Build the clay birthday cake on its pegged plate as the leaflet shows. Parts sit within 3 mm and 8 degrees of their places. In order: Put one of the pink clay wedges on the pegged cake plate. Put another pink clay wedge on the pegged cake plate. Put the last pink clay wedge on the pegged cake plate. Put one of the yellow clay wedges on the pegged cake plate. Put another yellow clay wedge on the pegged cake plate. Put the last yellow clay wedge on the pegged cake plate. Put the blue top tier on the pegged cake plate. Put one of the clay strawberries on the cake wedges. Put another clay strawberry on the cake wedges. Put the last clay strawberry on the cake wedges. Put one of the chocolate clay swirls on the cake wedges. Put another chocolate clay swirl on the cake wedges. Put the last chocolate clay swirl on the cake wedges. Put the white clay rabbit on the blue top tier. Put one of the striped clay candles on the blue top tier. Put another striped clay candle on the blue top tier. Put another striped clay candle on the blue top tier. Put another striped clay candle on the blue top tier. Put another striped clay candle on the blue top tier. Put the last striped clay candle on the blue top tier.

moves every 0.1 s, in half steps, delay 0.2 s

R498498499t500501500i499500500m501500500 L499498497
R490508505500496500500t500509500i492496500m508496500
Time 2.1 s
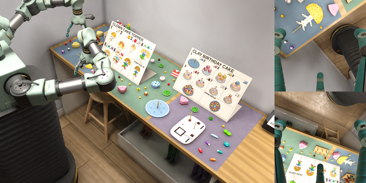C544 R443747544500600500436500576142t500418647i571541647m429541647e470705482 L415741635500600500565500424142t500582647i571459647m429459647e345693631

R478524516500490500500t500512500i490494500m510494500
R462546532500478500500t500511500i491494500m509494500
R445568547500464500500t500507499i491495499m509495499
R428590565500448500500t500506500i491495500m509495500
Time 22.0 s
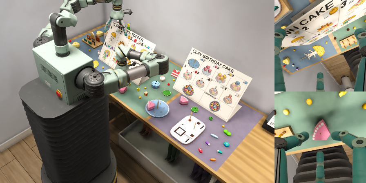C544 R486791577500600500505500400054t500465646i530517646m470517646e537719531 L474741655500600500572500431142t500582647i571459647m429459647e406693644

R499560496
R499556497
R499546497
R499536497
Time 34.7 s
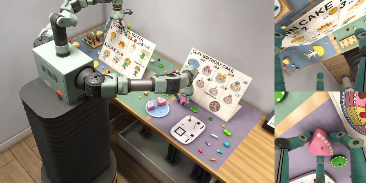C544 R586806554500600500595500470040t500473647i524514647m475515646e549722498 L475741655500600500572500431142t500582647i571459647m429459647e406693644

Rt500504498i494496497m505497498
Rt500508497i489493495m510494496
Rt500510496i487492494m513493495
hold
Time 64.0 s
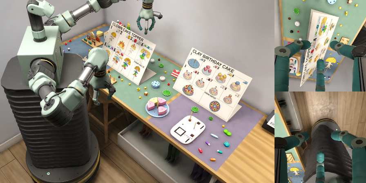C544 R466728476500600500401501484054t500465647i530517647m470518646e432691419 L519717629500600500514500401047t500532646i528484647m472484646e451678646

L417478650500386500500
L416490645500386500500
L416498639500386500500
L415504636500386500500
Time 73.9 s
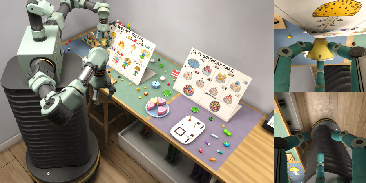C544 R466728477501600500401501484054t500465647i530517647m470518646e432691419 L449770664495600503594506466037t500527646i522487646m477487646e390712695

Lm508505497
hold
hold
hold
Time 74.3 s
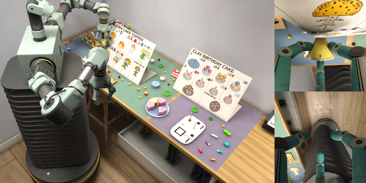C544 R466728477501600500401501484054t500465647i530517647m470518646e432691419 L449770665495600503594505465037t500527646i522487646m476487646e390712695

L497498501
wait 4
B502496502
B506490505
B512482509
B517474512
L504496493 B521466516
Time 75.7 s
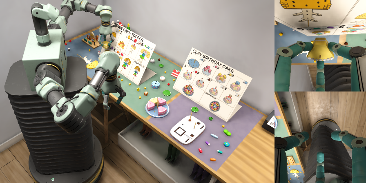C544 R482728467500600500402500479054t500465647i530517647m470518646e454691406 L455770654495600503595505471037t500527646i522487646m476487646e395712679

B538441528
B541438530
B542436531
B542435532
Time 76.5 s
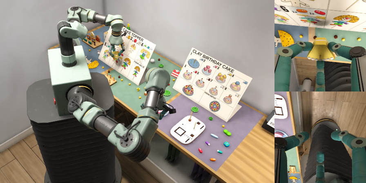C544 R533728443500600500407501463054t500465647i530517647m470518646e516691378 L476770623495600502599506487037t500527646i523487646m476487646e412712638

B535447526
B531452524
B527457521
B524463518
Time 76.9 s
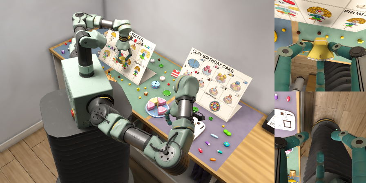C544 R559728435500600500410500456054t500465647i530517647m470518646e545691369 L488770610494600502600506494037t500527646i523487646m476487646e422712620

B519470514
B514478511
B509485507
hold
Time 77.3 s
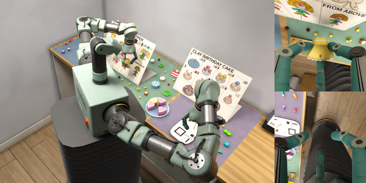C544 R574728431500600500412500452054t500465647i530517647m470518646e562691365 L495770602494600502600506499037t500527646i523487646m476487646e428712610

hold
hold
hold
hold
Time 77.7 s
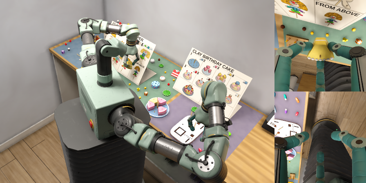C544 R577728430500600500413501451054t500465647i530517647m470518646e564691365 L496770601495600501600505500037t500527646i523487646m476487646e429712609

hold
hold
hold
hold
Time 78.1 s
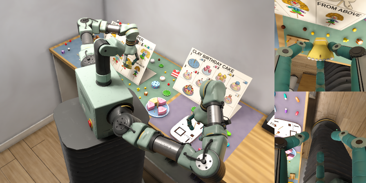C544 R577728431500600500413500451054t500465647i530517647m470518646e564691365 L496770601495600501600506500037t500527646i523487646m476487646e429712609

L509500480
L523504457
L541510425
L554514400
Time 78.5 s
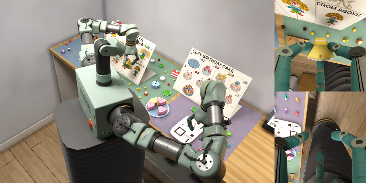C544 R577728431501600500413501451054t500465647i530517647m470518646e564691365 L496770600495600501600505500037t500527646i523487646m476487646e431712610

L567518373
L576522352
L581522337
L584520330t500491496i491506496m509507496e695500482
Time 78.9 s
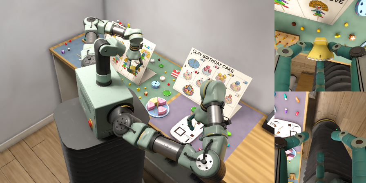C544 R577728431500600500413501451054t500465647i530517647m470518646e564691365 L505772586494600502600506500037t500527646i523487646m476487646e446711612

L586516328t500490496i490507496m510508495
L590512330t500489496i489508495m512508495
L589514340498498499500
L584516353
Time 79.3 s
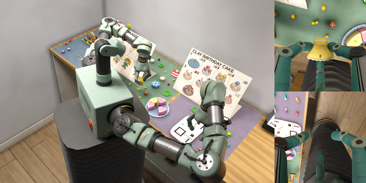C544 R577728431500600500413500451054t500465647i530517647m470518646e564691365 L518776562494600502600506500037t500527646i522487646m477487646e475711608

L575520373
L565522391
L553522414t500492497i493506497m507506497
L541518433
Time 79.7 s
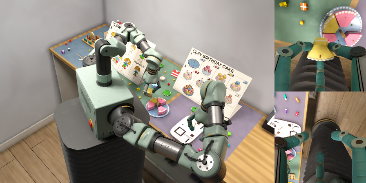C544 R577728430500600500413500451054t500465647i530517647m470518646e564691365 L531778540494600502600506500036t500527646i523487646m477487646e500714597

L525512458
hold
hold
hold
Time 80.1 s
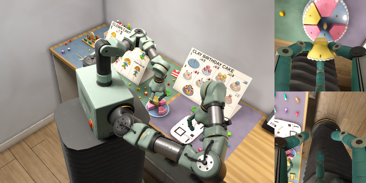C544 R577728430500600500413501451054t500465647i530517647m470518646e564691365 L537781530494600501600506500037t500527646i523487646m477487646e509717591

hold
hold
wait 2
L497498501
L497498503
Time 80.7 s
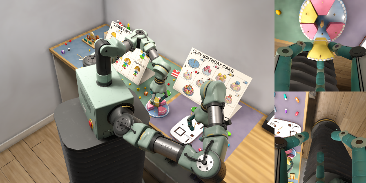C544 R577728430500600500413501451054t500465647i530517647m470518646e564691365 L538782529494600501600506500037t500527646i523487646m477487646e509717591

hold
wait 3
L500510500
L500524500
L500542500501502498500
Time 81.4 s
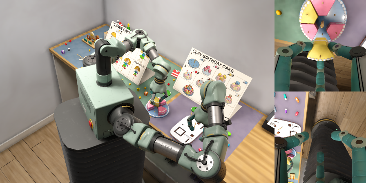C544 R577728430500600500413501451054t500465647i530517647m470518646e564691365 L538782530494600501600506500037t500527646i523487646m477487646e509717591

L497552501
L497554501
L497552501
L497544501501500498500
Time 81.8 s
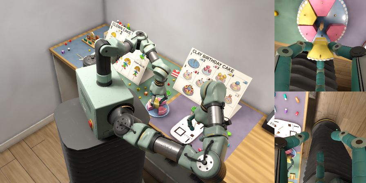C544 R577728430500600500413501451054t500465647i530517647m470518646e564691365 L538788530495600502600505500037t500527646i523487646m477487646e509721591

L497538501
L497530501
L497522501
hold
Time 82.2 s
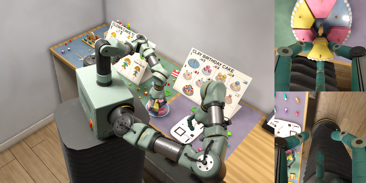C544 R577728430500600500413501451054t500465647i530517647m470518646e564691365 L538795530495600502600505500037t500527646i523487646m477487646e509726590

L498506499
hold
Lt500491497i491508496m509507496
Lt500490496i489509495m511508495
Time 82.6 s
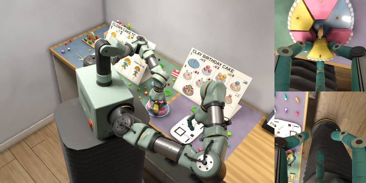C544 R577728430500600500413501451054t500465647i530517647m470518646e564691365 L538797530496600502600504500037t500526646i523487646m477487646e509727590

Lt500489497
L497498501500500500500
Li488509495
L497498501
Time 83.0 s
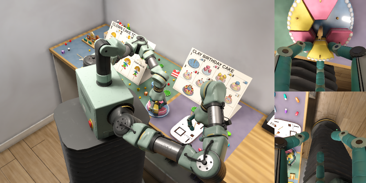C544 R577728430500600500413501451054t500465647i530517647m470518646e564691365 L538797530496600502600504500036t500526646i523487646m477487646e509727590

hold
L497498501500500500500
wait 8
Lt500494498i494505498m506505498
Lt500499500i499500500m501500500
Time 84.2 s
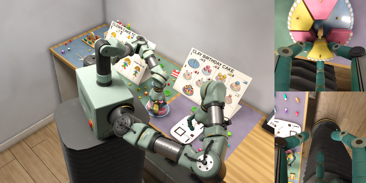C544 R577728430500600500413501451054t500465647i530517647m470518646e564691365 L538796530496600502600504500036t500526646i522487646m477487646e509727590

Lt500501500i501499500m499499500
Lt500503500i502499500m498499500
Lt500504500i502499500m498499500
hold
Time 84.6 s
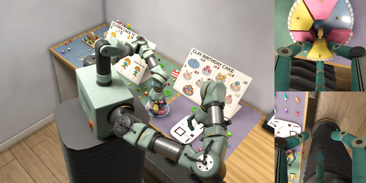C544 R577728430500600500413501451054t500465647i530517647m470518646e564691365 L538796530496600502600504500040t500528646i524485647m475485646e509727590

Lm499500499
Lt500502500
Li501500499
Lt500502500
hold
